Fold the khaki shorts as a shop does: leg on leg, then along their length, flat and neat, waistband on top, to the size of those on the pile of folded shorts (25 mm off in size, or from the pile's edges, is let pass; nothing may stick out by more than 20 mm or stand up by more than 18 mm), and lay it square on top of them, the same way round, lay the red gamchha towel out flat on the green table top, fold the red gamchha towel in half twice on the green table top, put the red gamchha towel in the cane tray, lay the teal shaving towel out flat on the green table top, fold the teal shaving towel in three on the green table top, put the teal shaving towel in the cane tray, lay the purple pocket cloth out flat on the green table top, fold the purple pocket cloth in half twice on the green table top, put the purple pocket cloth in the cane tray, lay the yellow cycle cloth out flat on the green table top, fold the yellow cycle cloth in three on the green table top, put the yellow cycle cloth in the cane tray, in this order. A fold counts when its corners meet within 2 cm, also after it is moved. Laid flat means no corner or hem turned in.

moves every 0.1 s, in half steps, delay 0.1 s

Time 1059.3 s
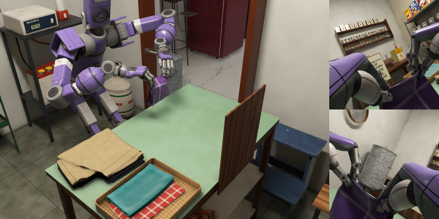C533 R478685603564577507576439477000t514539626i521552626m502552627r487547621e363695587 L494685621502577436468561573000t517461626i522446626m504450627r487453621e502648741

hold
hold
hold
R500500498
hold
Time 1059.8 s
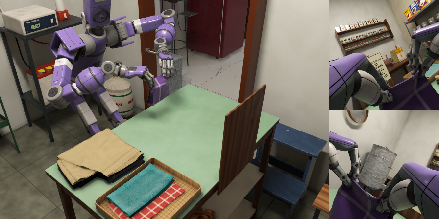C533 R478685603564577507576439477000t514539626i521552626m502552627r487547621e363695587 L494685621502577436468561572000t517461626i522446626m504450627r487453621e502648741

hold
hold
hold
hold
hold
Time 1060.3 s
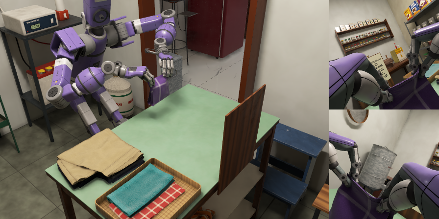C533 R478685603564577506576439477000t514539626i521552626m502552627r487547621e363695587 L494685621502577436468561572000t517461626i522446626m504451627r487453621e502648741

hold
B501497500
B502494500
B503491500
B504488500
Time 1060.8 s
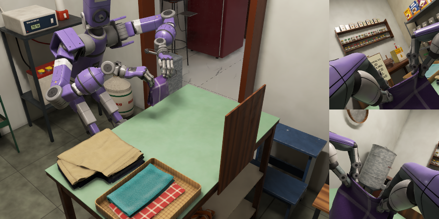C533 R477685601564577506576439477000t514539626i521552626m502552627r487547621e362695585 L493685619502577436468561572000t517461626i522446626m504450627r487453621e501648739

B506485500
B507482501
B508479501
B509477501
B509475500
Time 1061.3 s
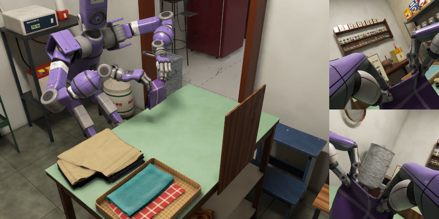C533 R473685591564577507576439477000t514539626i521553626m502552627r487547621e358695575 L490685610502577436468561572000t517461626i522446626m504450627r487453621e498648730

B510472500
B511470500
B513467501
B513466501
B514464501
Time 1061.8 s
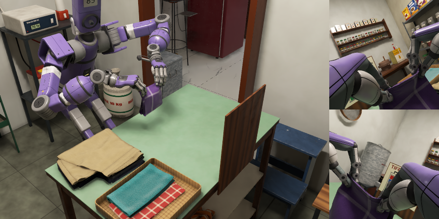C533 R467685575564577507576439477000t514539626i521553626m502552627r487547621e353695559 L484685594502577436468561572000t517461626i522446626m504451627r487453621e491648714

B514463501
B514461501
B514461501
B515460500
B516459500
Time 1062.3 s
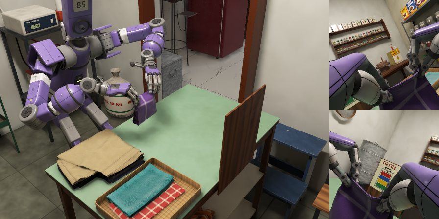C533 R460685556564577507576439477000t514539626i521553626m502552627r487547621e345695539 L476685575503577436468561572000t517461626i522446626m504451627r487453621e484648695

B516458501
B516458501
R500500500 B516458501
B515459501
B515459501
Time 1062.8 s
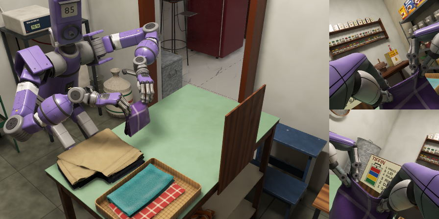C533 R452685534564577507576439477000t514539626i521553626m502552627r487547621e338695518 L469685553503577436467561572000t517461626i522446626m504451627r487453621e476648673

B515459501
B515461501
B514462501
B513464500
B513465500
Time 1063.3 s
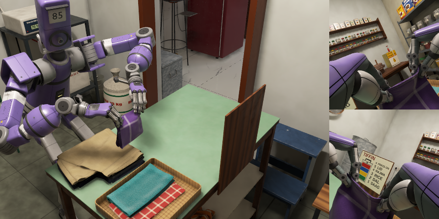C533 R445685515564577507576439478000t514539626i521553626m502552627r487547621e330695498 L461685533503577436467561572000t517461626i522446626m504451627r487453621e468648654

B513467501
B512470501
B511471501
B510474500
B509476500
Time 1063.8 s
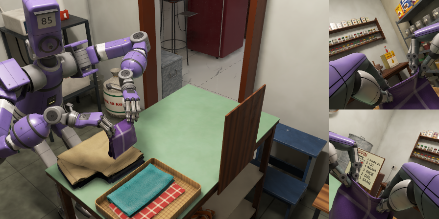C533 R440685499564577507576439478000t514539626i521553626m502552627r487547621e325695482 L456685518503577436467561572000t517461626i522446626m504451627r487453621e462648638

B508479500
B507481501
B506484501
B504487500
B503491500
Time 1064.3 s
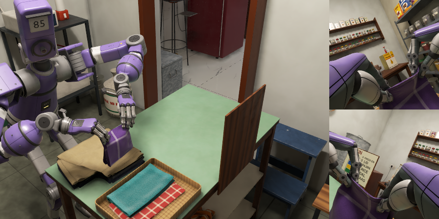C533 R436685489564577508576439478000t514539626i521553626m502552627r487547621e321695473 L452685508503577436467561572000t517461626i522446626m504451627r487453621e459648629

B502494500
B502496500
hold
hold
hold
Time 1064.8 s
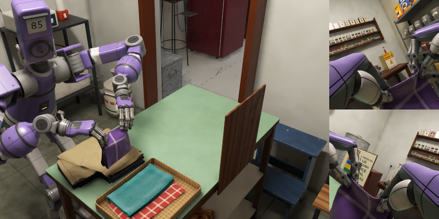C533 R436685488564577508576439478000t514539626i521553626m502552627r487547621e321695471 L452685507503577436467561572000t517461626i522446626m504451627r487453621e458648627

hold
hold
hold
R500500500 L500500500
hold
